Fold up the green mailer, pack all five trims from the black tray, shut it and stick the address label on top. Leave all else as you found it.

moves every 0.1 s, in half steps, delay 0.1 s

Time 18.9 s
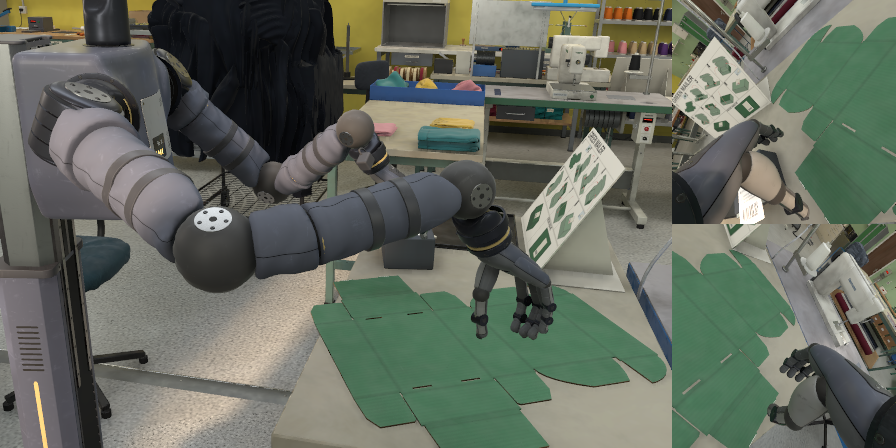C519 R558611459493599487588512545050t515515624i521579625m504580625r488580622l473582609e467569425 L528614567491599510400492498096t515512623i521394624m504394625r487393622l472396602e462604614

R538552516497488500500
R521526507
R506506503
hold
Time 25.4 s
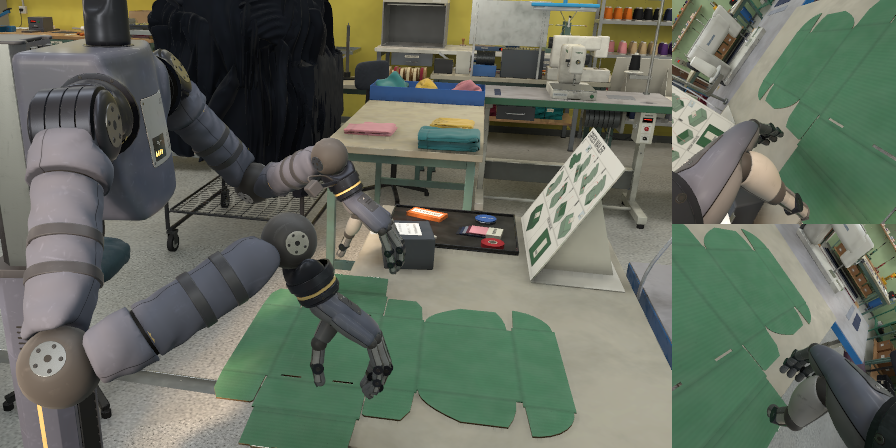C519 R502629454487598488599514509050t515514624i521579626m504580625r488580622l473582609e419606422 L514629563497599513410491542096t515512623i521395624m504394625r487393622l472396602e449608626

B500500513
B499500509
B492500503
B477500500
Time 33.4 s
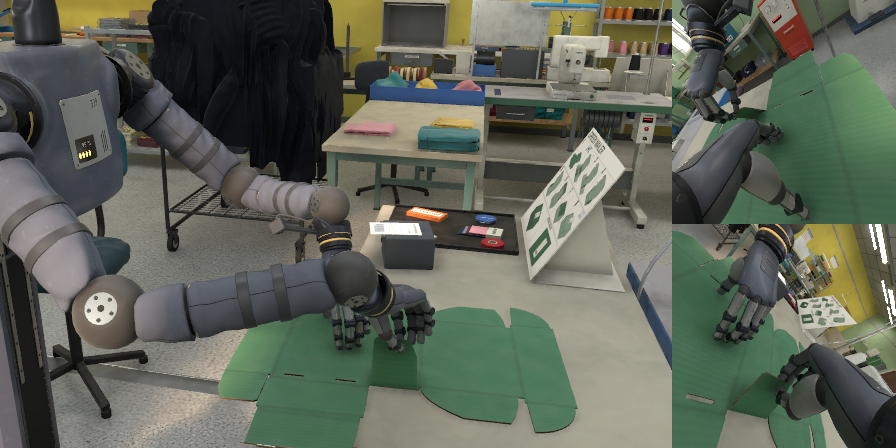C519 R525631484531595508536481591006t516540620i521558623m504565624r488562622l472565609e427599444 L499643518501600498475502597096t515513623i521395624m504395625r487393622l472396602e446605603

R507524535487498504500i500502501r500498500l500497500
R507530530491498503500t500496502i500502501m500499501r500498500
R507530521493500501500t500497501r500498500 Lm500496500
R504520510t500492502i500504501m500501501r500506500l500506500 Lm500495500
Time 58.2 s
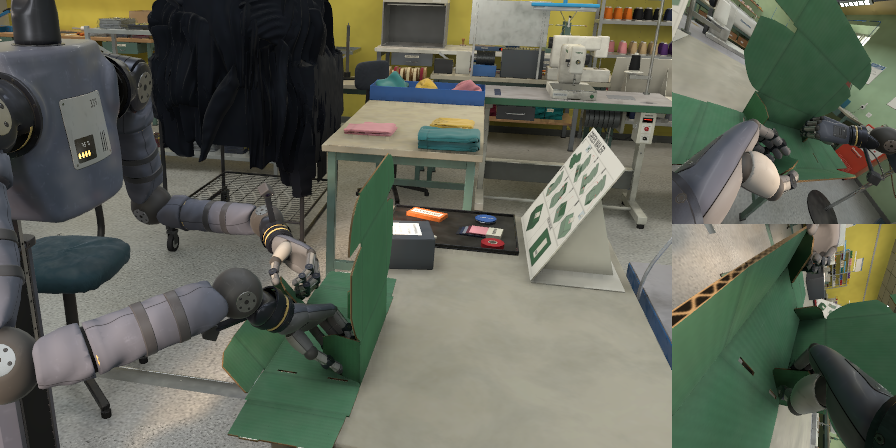C519 R499642484561577479535498594000t511545621i516557626m504555625r488553621l472552609e396612431 L476631538479531407403501522025t517473624i521434625m504431625r488431622l472432609e390622621

L530502510t498524502i500474503m500479503r500482502l499479499
L535500513t499536499i500463499m500465500r500467501l500473495
L532498513t500532498i500471497m500471499r500476500l500479495
L531498514t500526495i500484497m500482498r500482498l501487495
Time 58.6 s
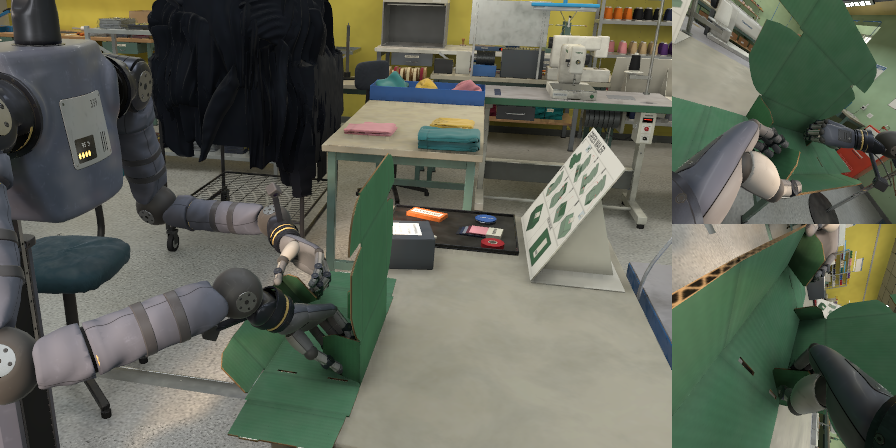C519 R499642484561577479535498594000t511545621i516557626m504555625r488553621l472552609e396612431 L480631540479531407403501522066t515492626i521410628m504412628r488413624l471411609e394622621

L529500522t500510498r500491498
L527502536t500502499l500495497
L524504550t500497501
L518496555503502500500l500498499
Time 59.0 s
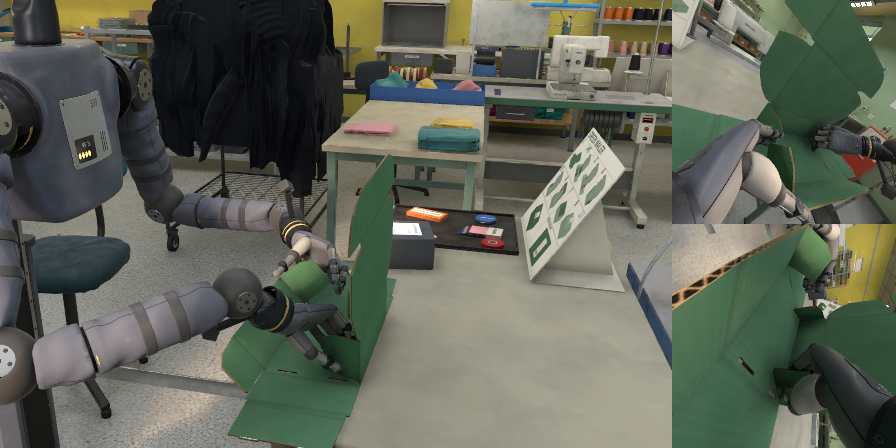C519 R499642484561577479535498594000t511545621i516557626m504555625r488553621l472552609e396612431 L486630545479531407403501522096t515514622i521396625m504394626r488394622l472398603e398621622

L514484554503504500500l500499500
L507454547507508499500
L498428538513512499500
L495426530514512497500
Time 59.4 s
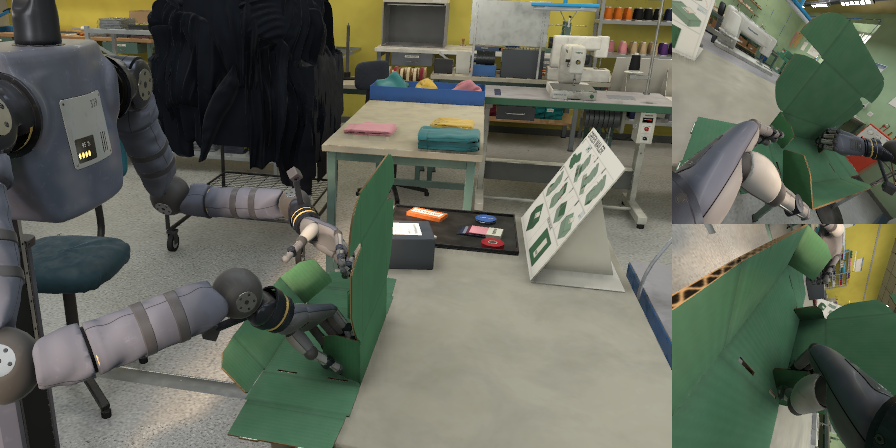C519 R499642484561577479535498594000t511545621i516557626m504555625r488553621l472552609e396612431 L488625557476533409403501526096t515512623i521396625m504394626r488393622l472395602e400617629

L497442523510510499500
L500468511504506499500
hold
hold
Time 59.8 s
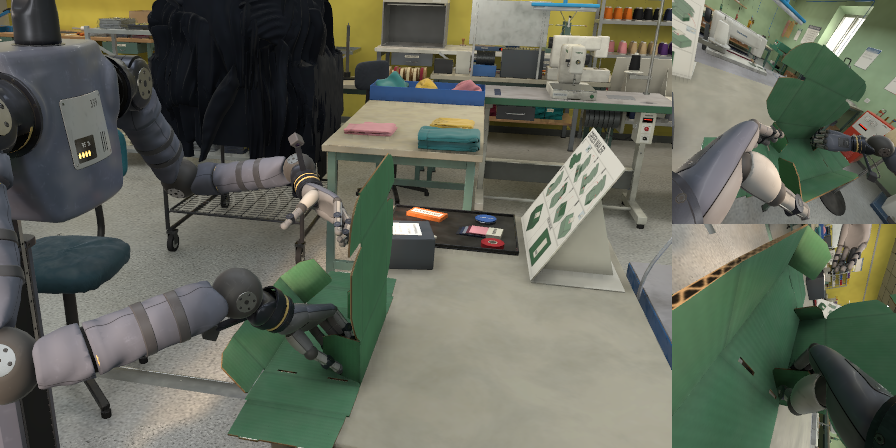C519 R499642484561577479535498594000t511545621i516557626m504555625r488553621l472552609e396612431 L487613563471541414405500532096t515512623i521396625m504394626r488393622l472396603e404610638

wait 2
L504502499
hold
Lt502499500i501496499m500499500
Lt527482502i502488495m500493499r500498500
Lt554452492i503478489m500483496r499489496l498496498
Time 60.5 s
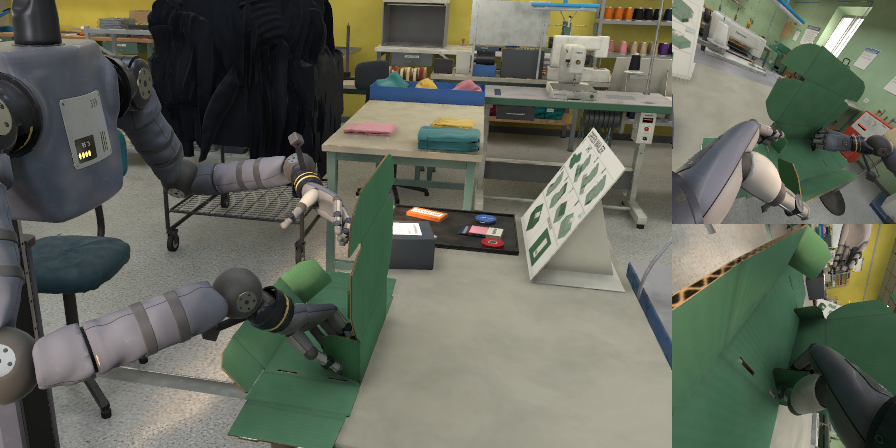C519 R499642484561577479535498594000t511545621i516557626m504555625r488553621l472552609e396612431 L487613563471541413405501532096t517511623i521394624m504394626r488393622l472396603e404610637

Lt557424473i505467477m501467488r498482493l494491493
Lt526410455i504472477m501463480r496468480l490484487
Lt493427458i503480481m501475485r496478485l490485486
Lt480457473i501492491m500488491r497486489
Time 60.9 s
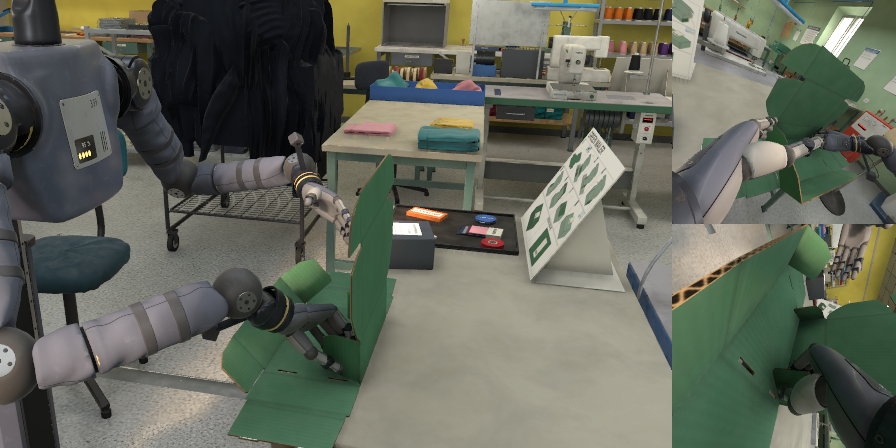C519 R499642484561577479535498594000t511545621i516557626m504555625r488553621l472552609e396612431 L487613563471541413405500532063t579441601i525364606m504362615r486374614l467387596e404610637

Lt483482490m500494495r498492492
Lt490494498i500500499m500496495l499498497
L503504494501504496500i501499498l500500499
L494508486503516486500i500500499
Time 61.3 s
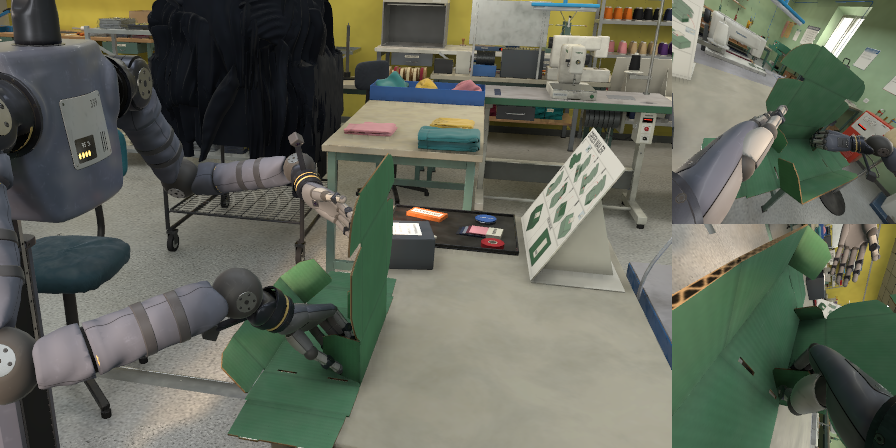C519 R499642484561577479535498594000t511545621i516557626m504555625r488553621l472552609e396612431 L487613563470541414406501533029t558397575i526359600m504348603r482356598l460378587e404610637

L489512480504524479500i500500499l500501500
L487514479504526476500i500497496l499497497
L486514477506526475500
L486512477506526475500
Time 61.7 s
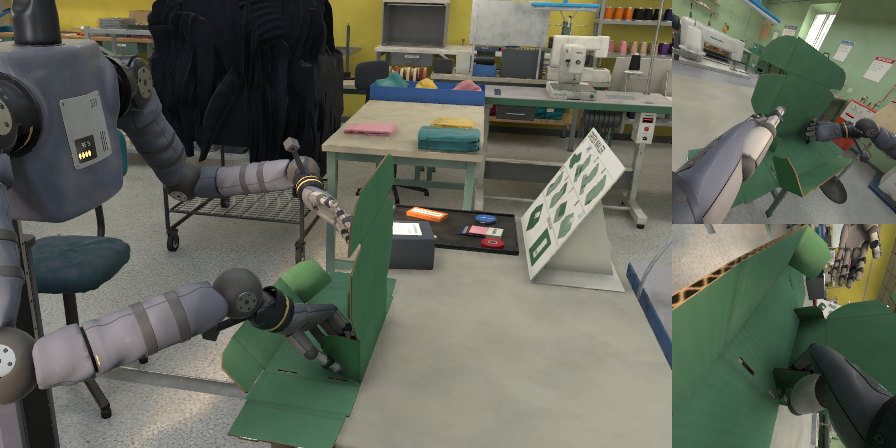C519 R499642484561577479535498594000t511545621i516557626m504555625r488553621l472552609e396612431 L484615560464547420412513547027t556397575i526361603m504347602r482355598l461381590e407611635

L486512477504526476500
L486514477504526476500l500500499
L486514477506526475500
L488512476506526475500
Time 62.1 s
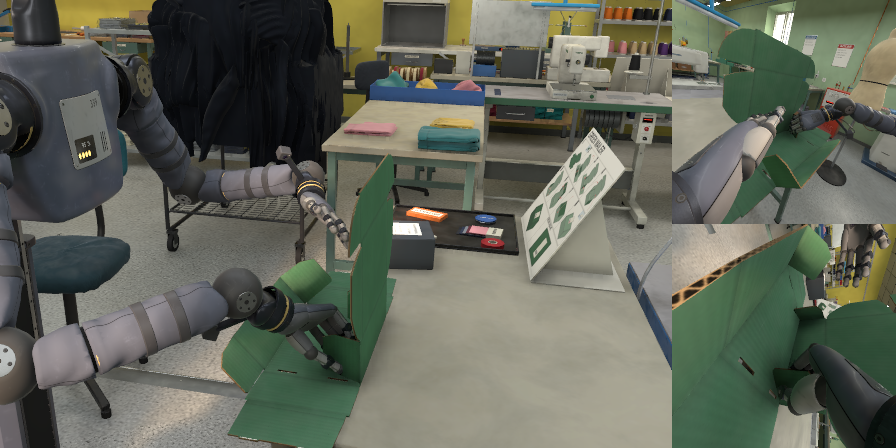C519 R499642484561577479535498594000t511545621i516557626m504555625r488553621l472552609e396612431 L479618556459558429428526564028t556397575i526360601m504347602r482355598l460378587e410613632

L489514477506524475500l500501500
L492516477505524473500l500497496
L495518477505522470500
L497520475506518469500l499496495
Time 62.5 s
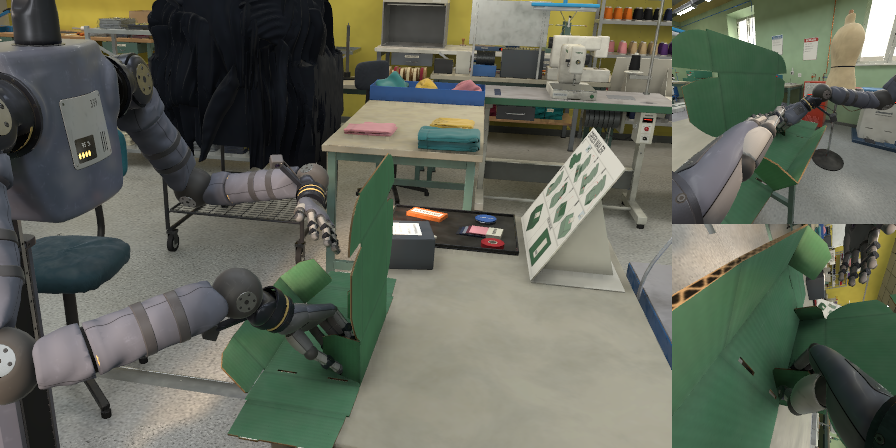C519 R499642484561577479535498594000t511545621i516557626m504555625r488553621l472552609e396612431 L476621551460569440448537577028t556397575i526360601m504347602r482355598l461381590e414613629

L502522473506514469500
L507524473506512466500
L512526475505510465500
L513528476505508465500
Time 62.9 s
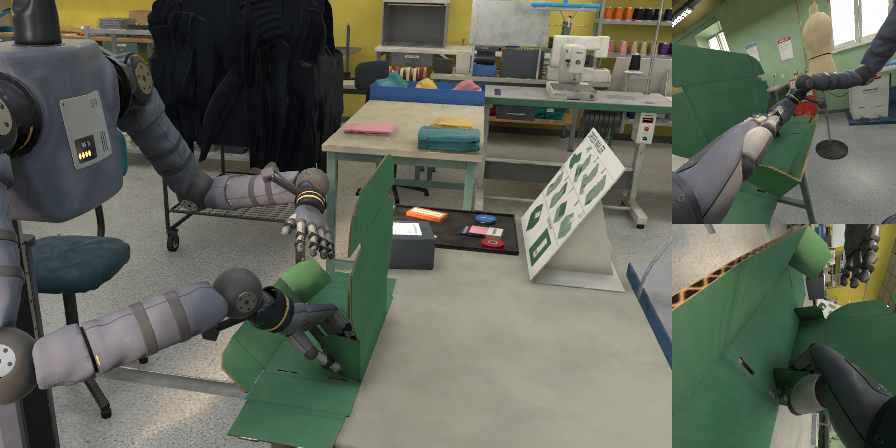C519 R499642484561577479535498594000t511545621i516557626m504555625r488553621l472552609e396612431 L476626546472580447468544584028t556397575i526360601m504347602r482355598l461380589e416615626

L513528476505508465500
L513528473505508465500
L514530475505506468500
L520530478503504475500
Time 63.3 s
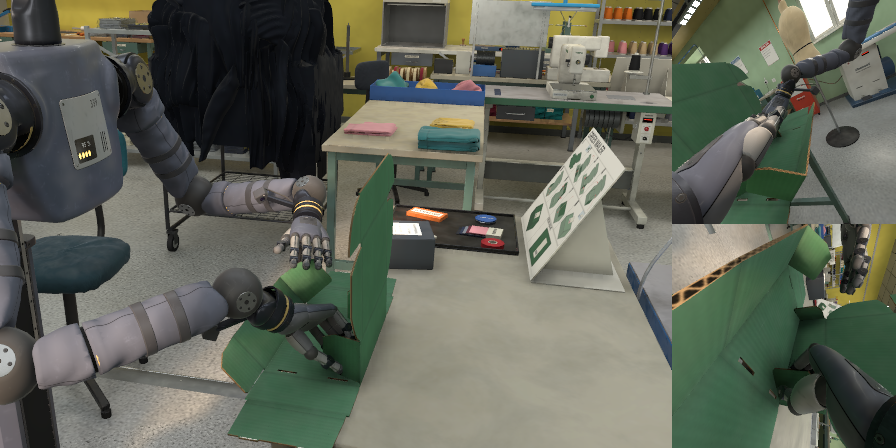C519 R499642484561577479535498594000t511545621i516557626m504555625r488553621l472552609e396612431 L479632541491587451487548587028t556397575i526360601m504347602r482355598l461380589e416617622

L524530482503504483500
L528526486
L531522489
L533518490500500500500
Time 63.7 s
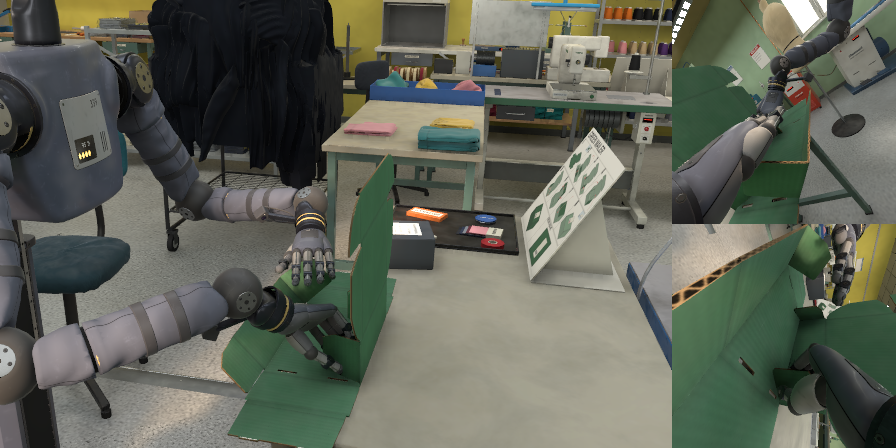C519 R499642484561577479535498594000t511545621i516557626m504555625r488553621l472552609e396612431 L484638537502588453496547588028t556397575i526360601m504347602r482355598l461380589e417618618

L534512492
L535512490t500499499
L538516490
L538520490
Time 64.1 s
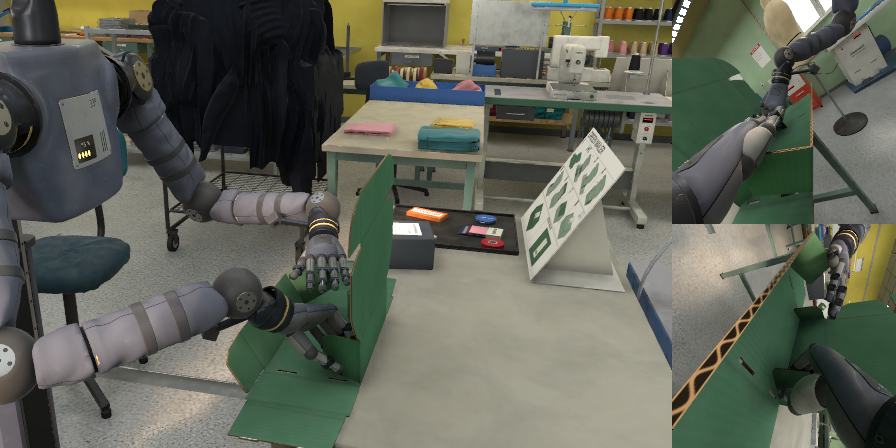C519 R499642484561577479535498594000t511545621i516557626m504555625r488553621l472552609e396612431 L490640536502588453496547588028t556396575i526360601m504347602r482355598l461380589e423617614

L535522490
L534522489499500504500t501501500
L527526490498500510500t501501501
L511532492497498520500t500501501
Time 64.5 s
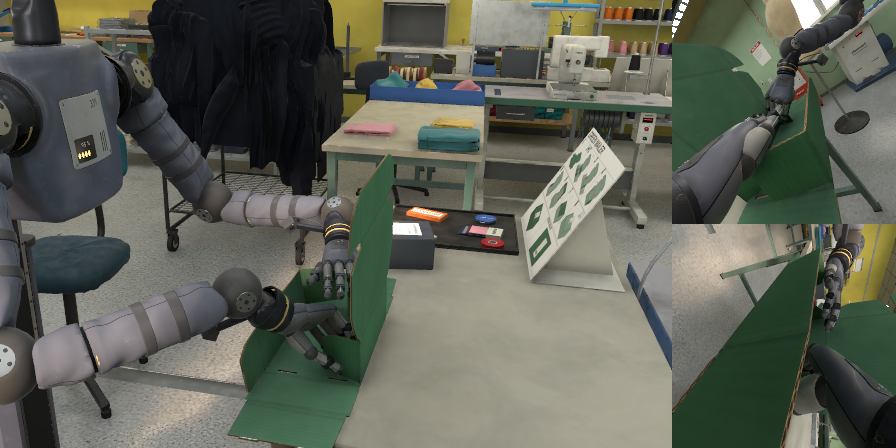C519 R499642484561577479535498594000t511545621i516557626m504555625r488553621l472552609e396612431 L498642534501588453496547588027t556396574i526360601m504347602r482355598l461380589e429615609

L499532496498498521500
L496524499498500513500
Ll499498497
Lt499499500l499498497
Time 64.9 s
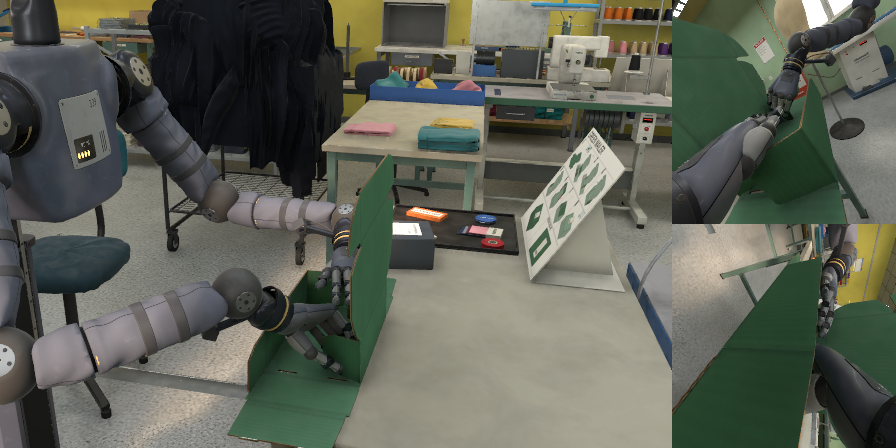C519 R499642484561577479535498594000t511545621i516557626m504555625r488553621l472552609e396612431 L499644533491588453491547588028t555396575i526360601m504347602r482355598l461378587e433614606

hold
L497526500t500499500l499498497
L499530499t501500500l499499497
L499532499t499500500l499499497
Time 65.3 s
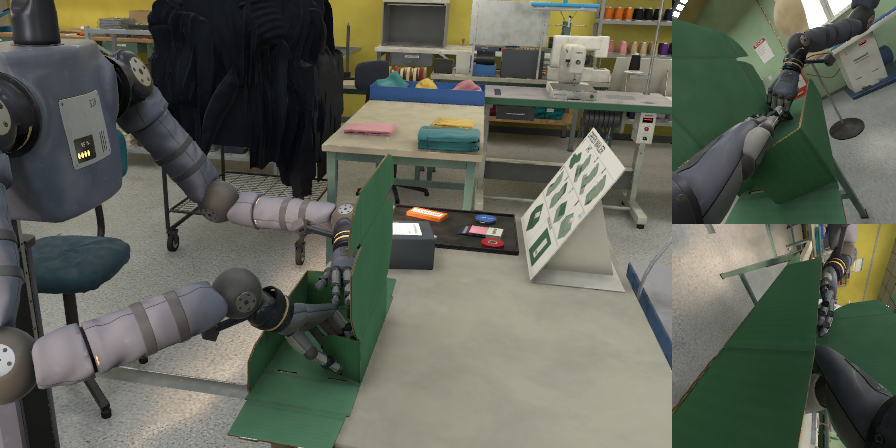C519 R499642484561577479535498594000t511545621i516557626m504555625r488553621l472552609e396612431 L499644533492588453491547588027t555396574i526360601m504347602r482355598l460378586e433614607

Lt496498500l499499496
hold
Lt496499500l500501499
L499530499t501501500
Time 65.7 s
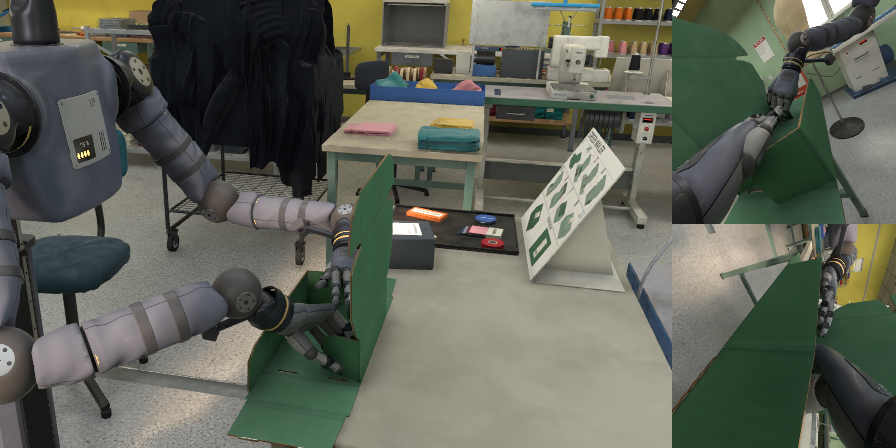C519 R499642484561577479535498594000t511545621i516557626m504555625r488553621l472552609e396612431 L499644533492588453490546588027t553395574i526360601m504347602r482355598l460377584e433614607

R496536493t505515494i504485495m500495498r500499500l500499500 L499532499t503502500l500499500
R497534494499500507500t501503499i501498499m500499499r500499500l500499500 L499534499l500499501
R497530494t500499500i499501500m500501500r500501500l500501500 Lt504502501l500500502
R499528496499500507500t500498500i498502500m500502500r500503500l500502500 L496536499t505502501l501501502
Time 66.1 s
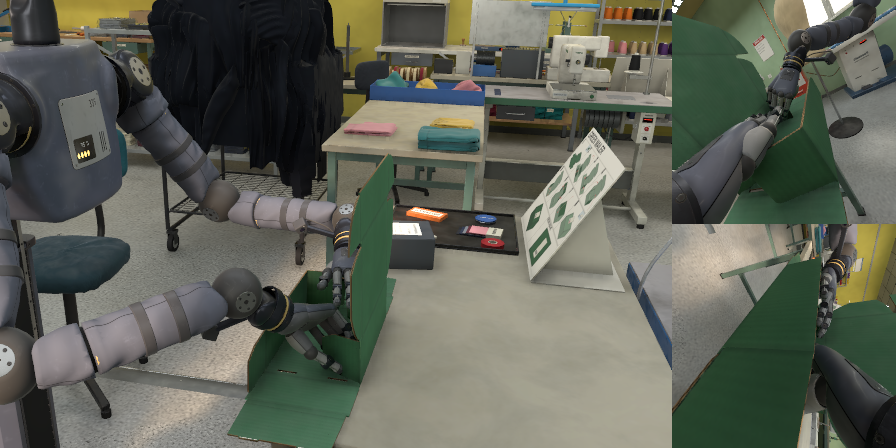C519 R499642484561577479535498594000t511545621i517558627m503556625r487553621l472552609e396612431 L499645533491588454490545589027t554396574i526360601m504347602r482355598l459376583e433614606

R501520496t500497500i499503500m500503500r500504500l500503500 Lt505502501l501501501
R503516497499500504500t501494501i499508500m500505500r500507500l500506500
R504514499t503490502i502507499r500506500l500508500 Lt500500501l500501501
R506510500t504491502i504505499r500505500l500508500
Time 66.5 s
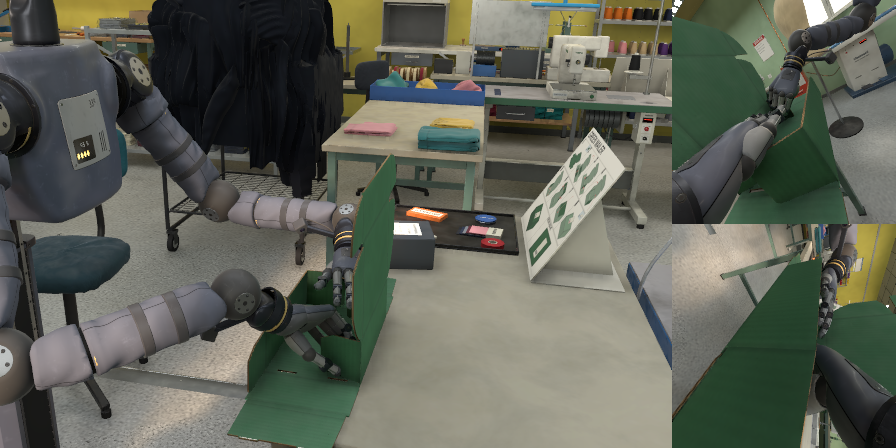C519 R499643483561577479535498594006t511539622i515561626m503560625r487559621l472557609e396612431 L500645533491588454490545589030t560398574i526359601m504347602r482355598l460376584e433614607

R504506501499500501500i506504500l500507500 Lt496499501
R507502501t502497501i506502500l501504500 Lt495498500l500501501
R506498500500500500500t501498501i504502500m501501500r500501500l501503500
R503486497i503502500 Lt497499500
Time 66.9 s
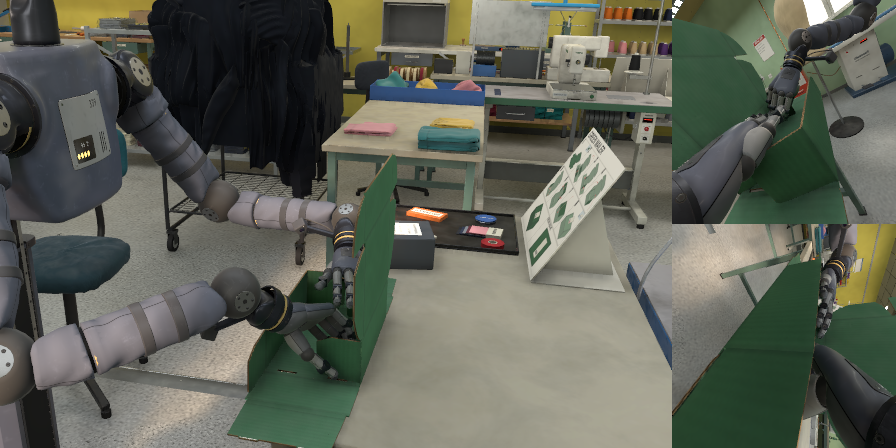C519 R499642484561577479535498594017t515531624i521564625m503562625r487563621l472564609e396612431 L500645533492588454490545589028t557397575i526359601m504347602r482355598l460377585e433614607

R500470492t500499500i501500500l500501500
R499456490i499498501
R496450490501500501500t500492500i498505501m500508500r500508500l500508500
R494448491506502506500t500484500i498514500m500516500r501511501l500513500
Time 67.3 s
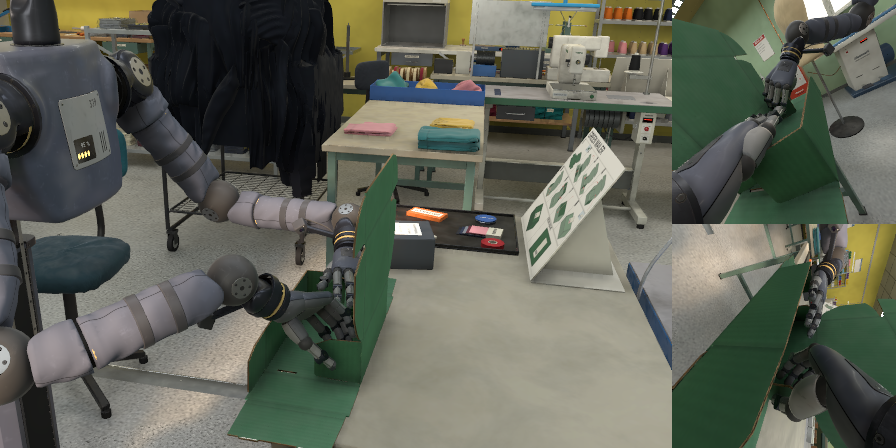C519 R498635483561576479535498594019t515530624i523565625m504563625r487563621l473566609e397610429 L500645533492588454490545589027t554396574i526359601m504347602r482355598l460378585e433614607

R493452490511506509500i499515500m500516500r500516500l501513500
R494460491521512513500t500490500l500510500
R493472490528514517500l500506500
R487480490530514516500e486502497
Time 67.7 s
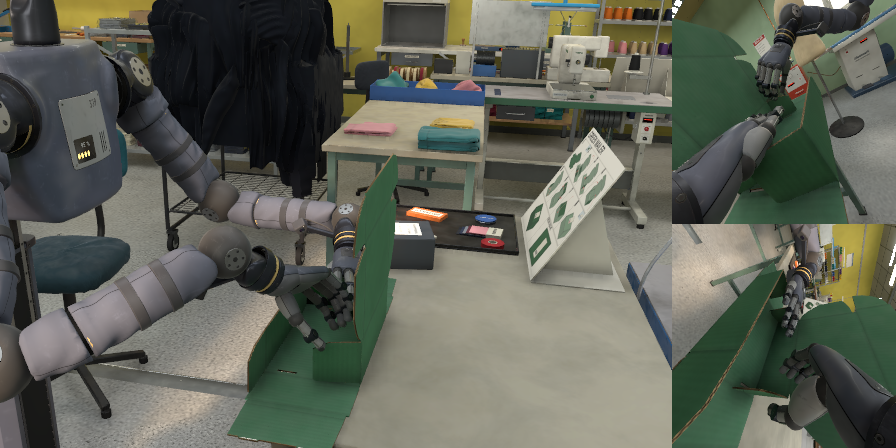C519 R495624481556581484539491591049t515515624i521579626m504579625r488578621l473580610e397608426 L500645533492588454490545589027t554396574i526359601m504347602r482355598l460378585e433614607

R482488487528514517500e476506496
R479494484530514519500
R478498483531516517500 Ll500499500
R476500484530516516500
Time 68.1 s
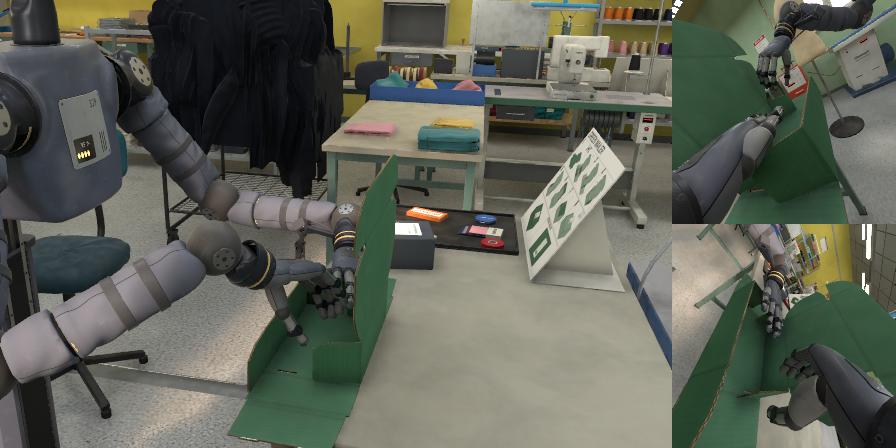C519 R490620479544590498551477583052t515513625i521580626m504580625r487581621l473583610e393608424 L500645533492588454490545589027t554396574i526359601m504347602r482355598l460378585e433614607

R475500483528514517500
R475500483528514517500 Lt500500501l500500499
R476500484528514517500 Ll500501500
R476500484528514517500 Lt500501501l500500499
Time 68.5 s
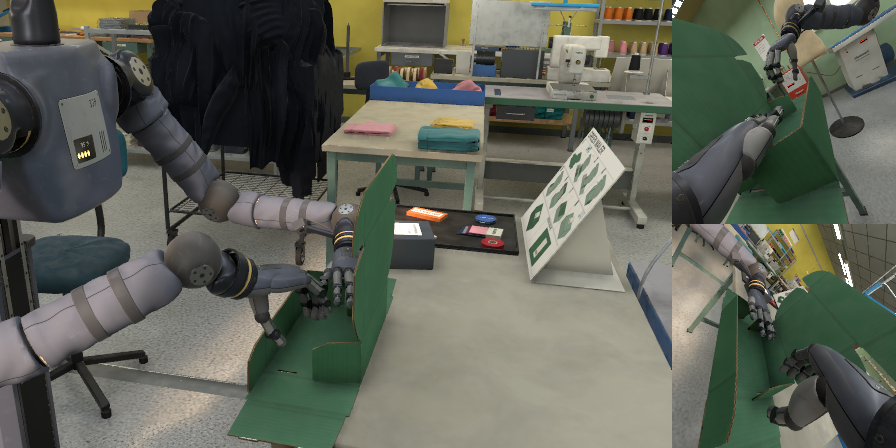C519 R483619476534593515563466570052t515513625i521580626m504580625r487581621l473583610e384608422 L500644533492588454490545589027t555396574i526359601m504347602r482355598l460376584e433614607

R475500483530516519500 Ll500501501
R475500483530516519500 Ll500500501
R473500484528514517500 Lt500499500l500500501
R475502486530514516500 Lt502500500l500501502
